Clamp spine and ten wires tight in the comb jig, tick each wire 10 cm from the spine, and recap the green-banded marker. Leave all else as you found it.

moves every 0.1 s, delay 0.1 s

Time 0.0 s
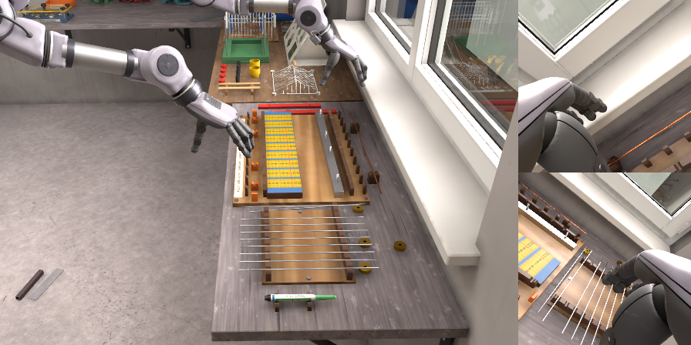C532 R479631489500600500600500502096t515488623i526605624m505606625r484606622l460602603e379556472 L560635594500600500400500498096t515512623i526395624m505394625r484394622l460398603e460575624

hold
L500500501
L502501505501498498500
L504502512501495496500
L506503519502493493500
L509502527503491490500
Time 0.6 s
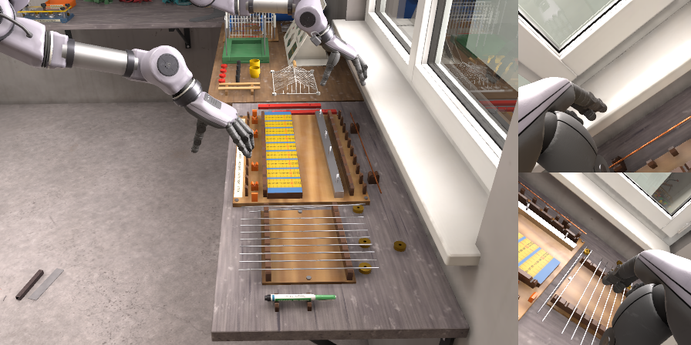C532 R479631489500600500600500502096t515488623i526605624m505606625r484606622l460602603e379556472 L561635596503600501400503494096t515512623i526395624m505394625r484394622l460398603e459576624

L511502535503489486500
L511500541503488483500
L509496544503489480500
L508492547503490477500
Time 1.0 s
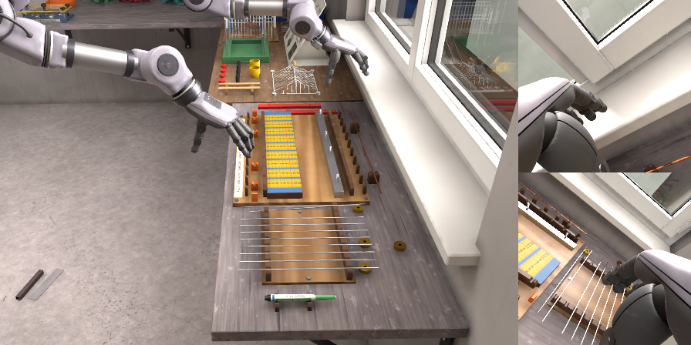C532 R479631489500600500600500502096t515488623i526605624m505606625r484606622l460602603e379556471 L566636611522597507405522480096t515512623i526395624m505394625r484394622l460398603e454580628

L505488547503493476500
L501483546503496474500
L495479542503501473500
L489477535503506474500
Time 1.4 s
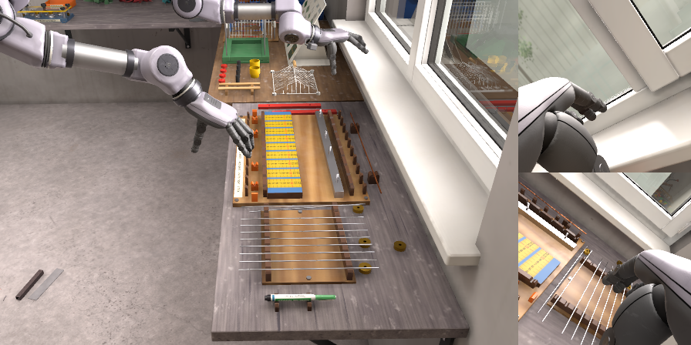C532 R479631489500600500600500502096t515488623i526605624m505606625r484606622l460602603e379556471 L569630631553583515421555472096t515512623i526395624m505394625r484394622l460398603e445587635

L484477527502512476500
L480478517502517481500
L475479510502522486500e469508523
L473483505502524492500e472506523
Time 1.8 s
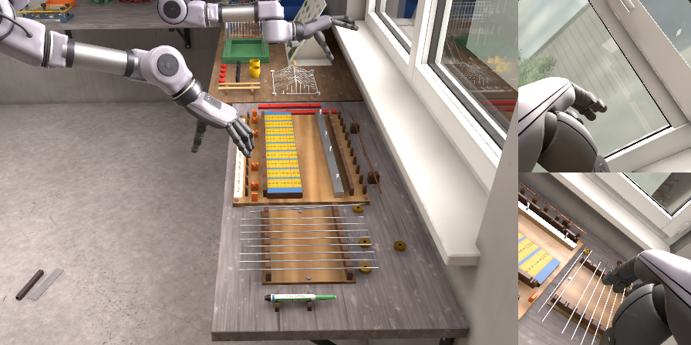C532 R479631489500600500600500502096t515488623i526605624m505606625r484606622l460602603e379556471 L564619643580560505441580485096t515512623i526395624m505394625r484394622l460398603e431592644

L472488502502526499500
L472493502502526506500
L472498506503524513500
L474502512505519518500
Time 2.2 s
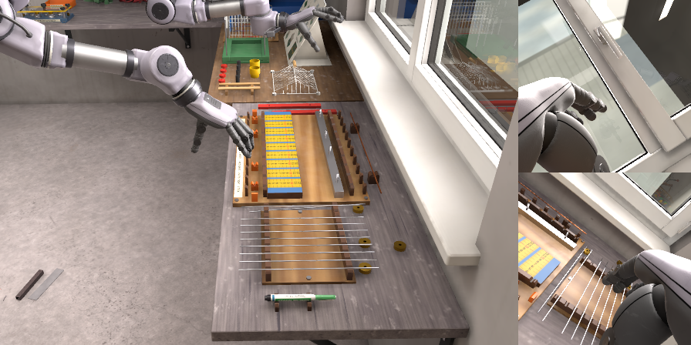C532 R479631489500600500600500502096t515488623i526605624m505606625r484606622l460602603e379556471 L551614643578558476443581510096t515512623i526395624m505394625r484394622l460398603e420594654

L476504520506515522500
L477505528507508524500
L479504534508502526500
L480502539508497526500
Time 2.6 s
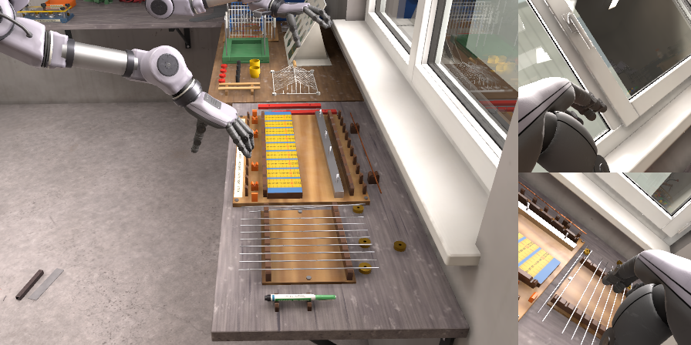C532 R479631489500600500600500502096t515488623i526605624m505606625r484606622l460602603e379556471 L539616651550580468425559531096t515512623i526395624m505394625r484394622l460398603e418592667

L482497542509492523500
L482494544510488521500
L484493541509485518500
L486491537508484515500
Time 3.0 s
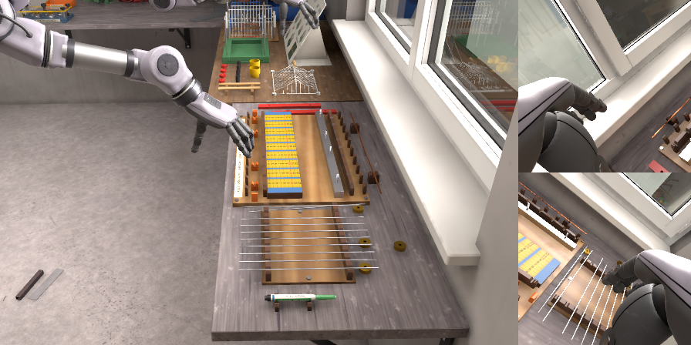C532 R479631489500600500600500502096t515488623i526605624m505606625r484606622l460602603e379556471 L530616669520596483407525527096t515512623i526395624m505394625r484394622l460398603e418588678

L488489533507485512500
L490489529507487509500
L492491522505489506500
L494493515504491504500
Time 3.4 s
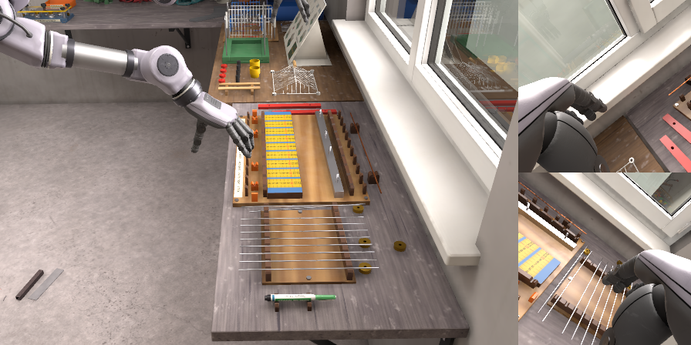C532 R479631489500600500600500502096t515488623i526605624m505606625r484606622l460602603e379556471 L523612685504600496400505507096t515512623i526395624m505394625r484394622l460398603e419585684

L496496509503495503500
L499498504
L500499501
L500500500500500500500
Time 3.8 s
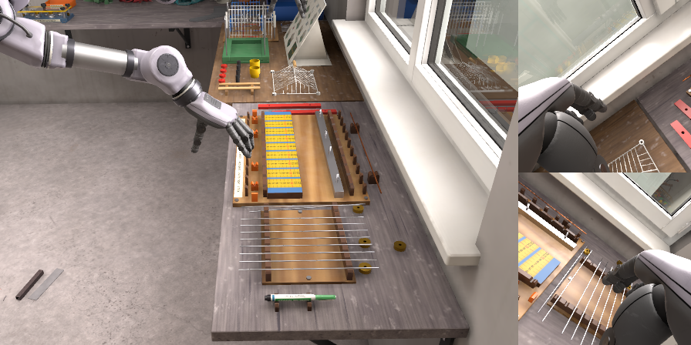C532 R479631489500600500600500502096t515488623i526605624m505606625r484606622l460602603e379556471 L521610689500600500400500498096t515512623i526395624m505394625r484394622l460398603e419585686

hold
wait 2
Rr501487501l501497502
Rr503461494l505476506
Rr505439468l512445493
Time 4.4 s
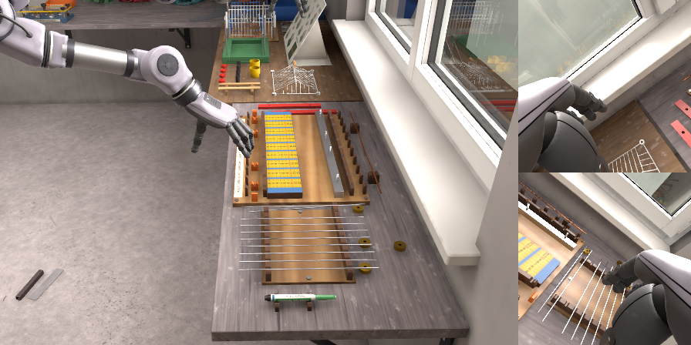C532 R479631489500600500600500502096t515488623i526605624m505606625r485599623l461600604e379556471 L521610689500600500400500498096t515512623i526395624m505394625r484394622l460398603e419585686

Rr504448450l512440464
Rr501474452l507462452
hold
Rl500500488
